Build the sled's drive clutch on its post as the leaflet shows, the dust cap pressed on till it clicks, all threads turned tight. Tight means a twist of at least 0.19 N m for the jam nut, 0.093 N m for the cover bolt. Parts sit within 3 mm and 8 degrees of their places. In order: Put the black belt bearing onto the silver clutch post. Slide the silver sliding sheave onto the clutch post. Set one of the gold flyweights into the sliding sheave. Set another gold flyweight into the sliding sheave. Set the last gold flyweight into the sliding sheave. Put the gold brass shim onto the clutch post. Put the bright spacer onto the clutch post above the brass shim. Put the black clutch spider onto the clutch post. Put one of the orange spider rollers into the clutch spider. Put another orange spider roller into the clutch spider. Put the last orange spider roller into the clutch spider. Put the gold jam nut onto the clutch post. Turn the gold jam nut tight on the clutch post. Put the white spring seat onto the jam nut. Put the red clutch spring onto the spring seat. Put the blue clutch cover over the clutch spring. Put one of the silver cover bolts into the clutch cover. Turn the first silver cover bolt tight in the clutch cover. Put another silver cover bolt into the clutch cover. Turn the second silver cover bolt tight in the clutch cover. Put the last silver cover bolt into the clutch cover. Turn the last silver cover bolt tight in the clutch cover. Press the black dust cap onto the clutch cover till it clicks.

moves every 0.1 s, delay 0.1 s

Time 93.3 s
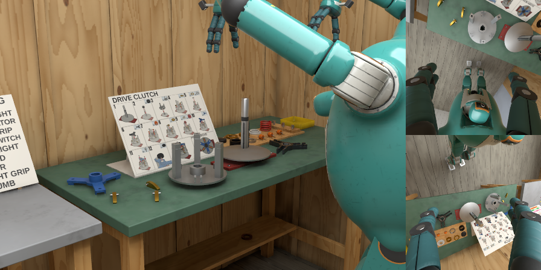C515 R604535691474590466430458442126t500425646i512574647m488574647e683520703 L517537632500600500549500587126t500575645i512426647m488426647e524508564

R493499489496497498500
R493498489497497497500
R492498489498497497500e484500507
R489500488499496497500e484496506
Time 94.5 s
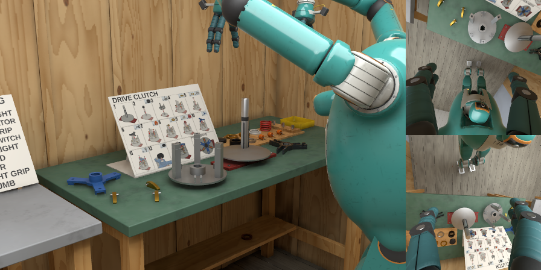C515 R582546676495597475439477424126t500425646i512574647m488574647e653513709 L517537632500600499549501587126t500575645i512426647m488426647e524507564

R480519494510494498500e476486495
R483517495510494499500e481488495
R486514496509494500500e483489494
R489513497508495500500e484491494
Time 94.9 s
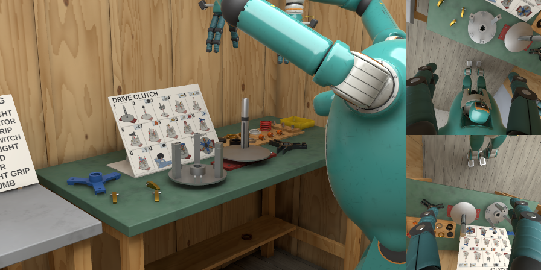C515 R574554674499599490446491417126t500425646i512574647m488574647e643507707 L517537632500600499549501587126t500575645i512426647m488426647e524508564

R491510498507496500500e489492495
R493508499506497500500e490493495
R494506499504498500500e493494496
R497505500503499499500
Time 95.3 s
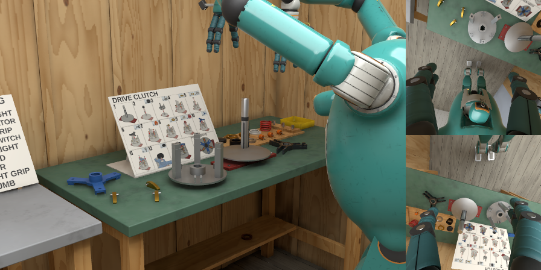C515 R570558674500600498450499414126t500425646i512574647m488574647e639504705 L517537632500600499549501587126t500575645i512426647m488426647e524508564

R499502500502499500500
hold
hold
L500500500
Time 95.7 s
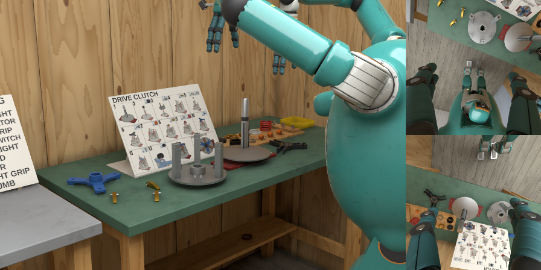C515 R570558674500600500451500413126t500425646i512574647m488574647e638504704 L517537632500600500549500587126t500575645i512426647m488426647e524508564

hold
B501499500
B504496497
B509491494
B515485490
R499501503 B521479486
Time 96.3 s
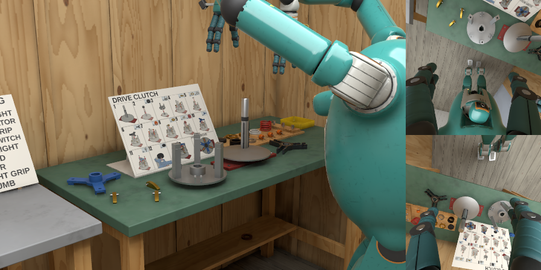C515 R571558677500600501449500414126t500425646i512574647m488574647e639504709 L517536636500600500550500587126t500575645i512426647m488426647e522508571

B526474483
B529470481
B532467479
B534465477
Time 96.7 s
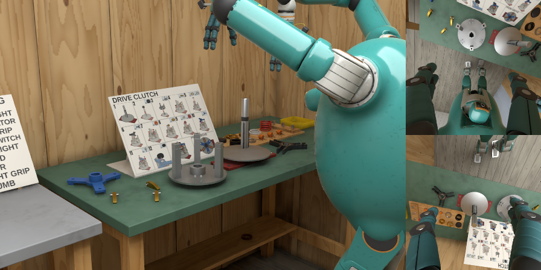C515 R571558697500600500445500417126t500425646i512574647m488574647e642504726 L515537658500600500555500584126t500575645i512426647m488426647e517508594

B534465477
B534465477
B533466478
B531468479
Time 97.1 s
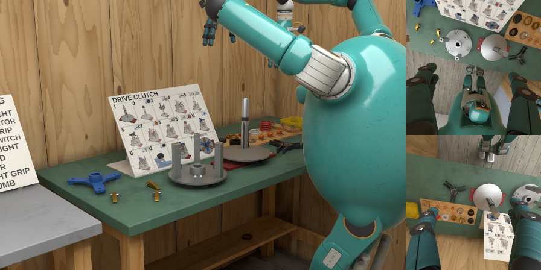C515 R575558722500600500439500421126t500425646i512574647m488574647e647504745 L516537687500600499561501580126t500575645i512426647m488426647e513508623

B528471481
B524475484
B519481488
B514486491
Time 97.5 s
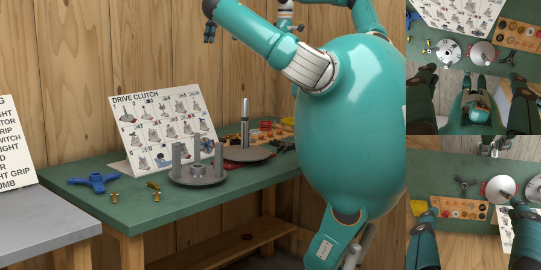C515 R578558741500600500435500424126t500425646i512574647m488574647e651504759 L518537710500600499565501576126t500575645i512426647m488426647e512508643

B508492494
hold
hold
R508499504 L501506500499497499500t500498500i500502500m500502500e502498501
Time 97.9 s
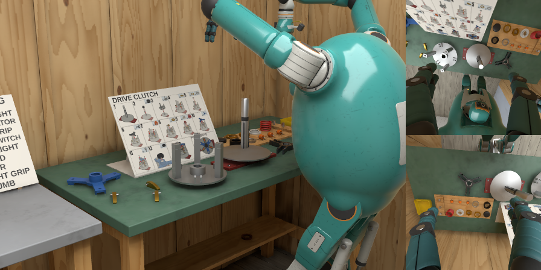C515 R580558746500600500434500425126t500425646i512574647m488574647e652504761 L519537715500600499566501575126t500575645i512426647m488426647e512508647

R517500514 L502515506498492498500t500490500i500510500m500510500e503498502
R529501527 L504527514498486496500t500488500i500512500m500512500e503501505
R538500535 L505537517497481495500t500489500i500511500m500511500e501509510
R542499536 L506546519496477493500t500492500i500511500m500511500e499520514
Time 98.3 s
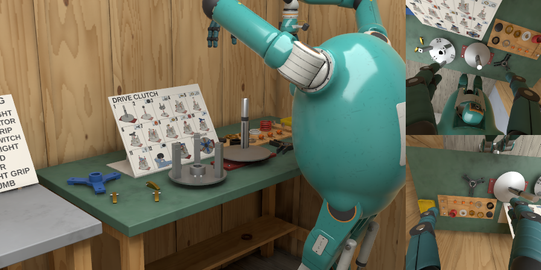C515 R589558754500600500434500425126t500425646i512574647m488574647e665509762 L520545718504600497553500585111t500565646i512436647m488436647e513509650

R540500533 L507553520497474491500t500493500i500511500m500511500
R530499526 L506554522498472491500t500494500i500511500m500511500
R519500517 L506556522498471490500t500494500i500511500m500511500
R509500508500500499500 L507556521500472490500t500494500i500511500m500511500
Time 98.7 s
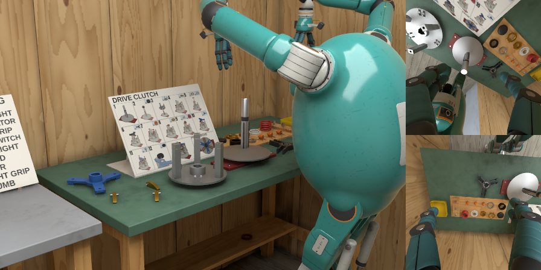C515 R604558767499600500434500425126t500425646i512574647m488574647e678515760 L523568728519598496516501599091t500557646i512449647m488449647e511522656

L507555521501472490500t500493500i500509500m500510500
R500499500 L506555521502472490500t500492500i500504500m500504500
L507556521503472490500t500491500i500503500m500503500
R500500500 L508556521504471491500t500498500i500501500m500501500
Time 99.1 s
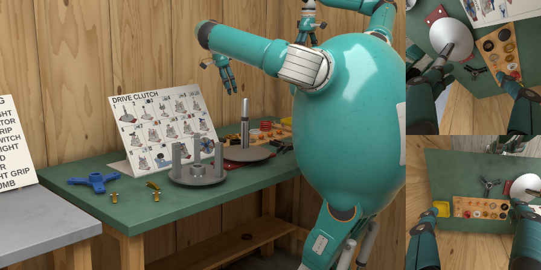C515 R606558768500600500434500425126t500425646i512574647m488574647e678515760 L527593737533594509473500596074t500549646i512458647m488458647e507537658

L508555521505471492500t500497499i500507499m500507499
L507555520506472492500t500500499i500501500m500501500
L507554519507473492500t500496500
L507548517507476494500t500494500i500502500m500502500
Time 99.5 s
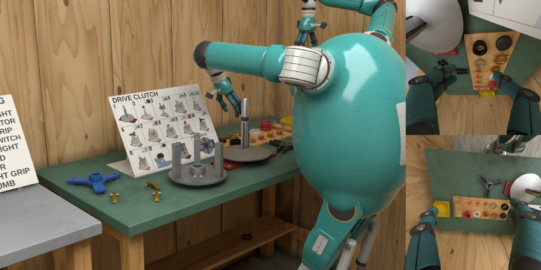C515 R606558768500600500434500425126t500425646i512574647m488574647e678515760 L530618747536588530435501576067t500545645i512461647m488462647e505552656

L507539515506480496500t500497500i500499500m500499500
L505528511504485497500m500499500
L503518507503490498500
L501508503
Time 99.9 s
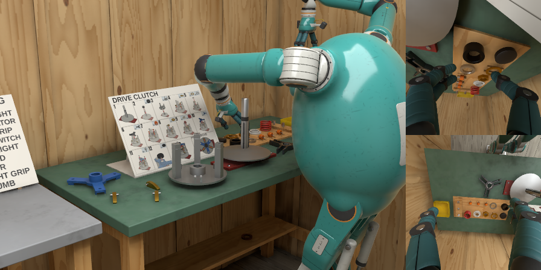C515 R606558768500600500434500425126t500425646i512574647m488574647e678515760 L533633753531583546417501555064t500542645i512460647m488461647e506559657

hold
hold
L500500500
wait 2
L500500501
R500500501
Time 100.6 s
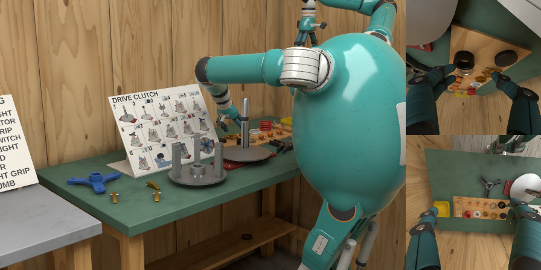C515 R606558768500600500434500425126t500425646i512574647m488574647e678515760 L533634753530583547416500554065t500542645i512460647m488460647e506559657

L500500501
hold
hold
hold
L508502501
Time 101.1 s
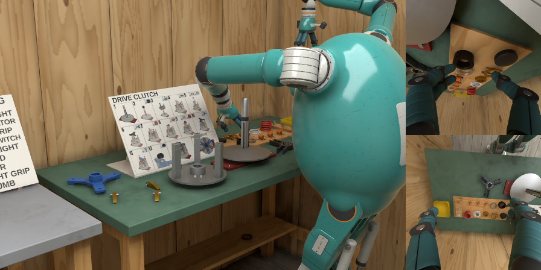C515 R606558768500600500434500425126t500425646i512574647m488574647e678515760 L533634754530583547416500554065t500542645i512460647m488460647e506559657

L516504503
L519504504
L518504503500499501500
L510502502
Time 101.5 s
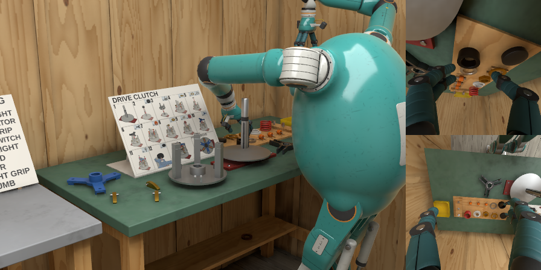C515 R606558768500600500434500425126t500425646i512574647m488574647e678515760 L539636755530583547415500553065t500542645i512460647m488460647e509558660

L503501500500500500500
hold
hold
L500504501t500499500i500501500m500501500
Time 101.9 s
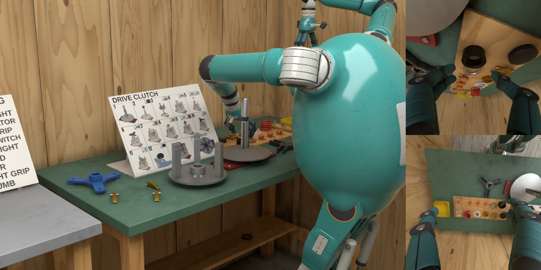C515 R606558768500600500434500425126t500425646i512574647m488574647e678515760 L541636755529583548415500553065t500542645i512460647m488460647e509558661

L500510501t500497500i500502500m500502500
L500515500t500496500i500503500m500503500
L499517500t500498500i500502500m500502500
L500516500t500495500i500505500m500505500
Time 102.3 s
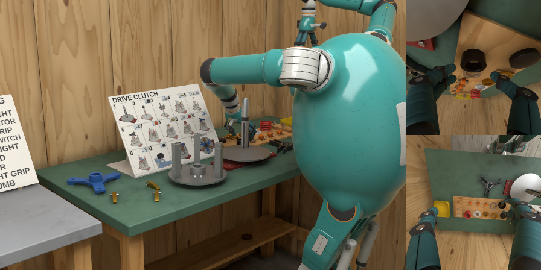C515 R606558768500600500434500425126t500425646i512574647m488574647e678515760 L541641755529583547415500553060t500539645i512462647m488462647e511563661

L501511500t500501500i500500499m500500499
L500505500500500500500t500501500i500499500m500499500
Lt500502500i500498500m500498500
hold
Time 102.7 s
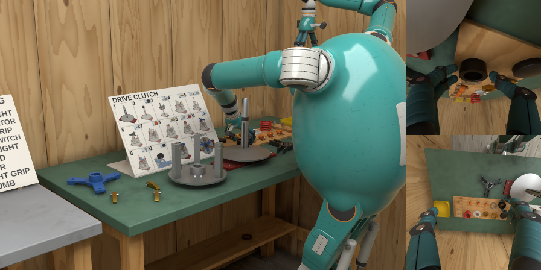C515 R606558768500600500434500425126t500425646i512574647m488574647e678515760 L541645755530583548415500553059t500539645i512463646m488463646e511565661

L500501500t500496500i500504500m500504500
Lt500495500i500505500m500505500
Lt500495500m500505500
Lt500495500i500505500m500505500
Lt500496500i500505500m500504500
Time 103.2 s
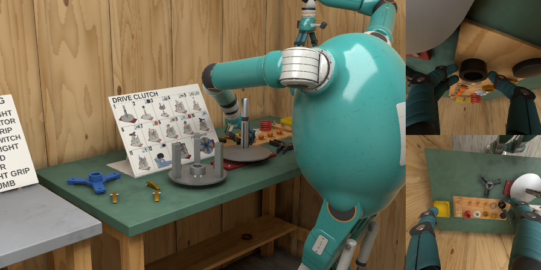C515 R606558768500600500434500425126t500425646i512574647m488574647e678515760 L541645755530583547415500553051t500535645i512465646m488467647e511565661

hold
Lt500497500i500502500
Lt500491498i500505499m500507498
Lt500486496i500510498m500511497
Lt500485496i500511498m500512497
Lt500485496i500512498m500513497
Lt500486497i500511499
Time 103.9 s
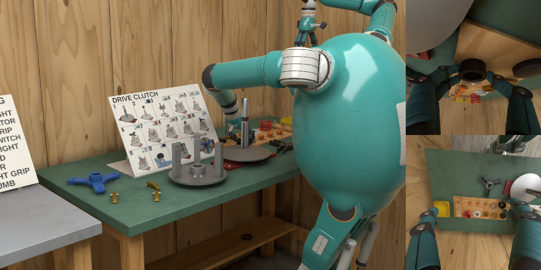C515 R606558768500600500434500425126t500425646i512574647m488574647e678515760 L541645755530583547415500553044t500530645i512469646m488469646e512565661

Lt500487497i500510499m500513498
Lm500512498
Lt500488497i500509499
L499499500t500489498i500508499m500510498
L499492500t500490498i500507499
L500481500
L500465499t500491498i500506499m500509498
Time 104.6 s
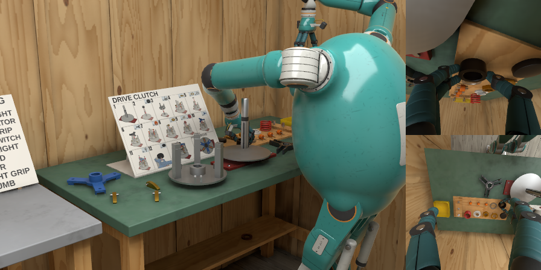C515 R606558768500600500434500425126t500425646i512574647m488574647e678515760 L541643755530583547415500553045t500531645i512469646m488469647e510562661

L500453496
L499446491500501499500
L499444485
L499445480t500492498m500508498
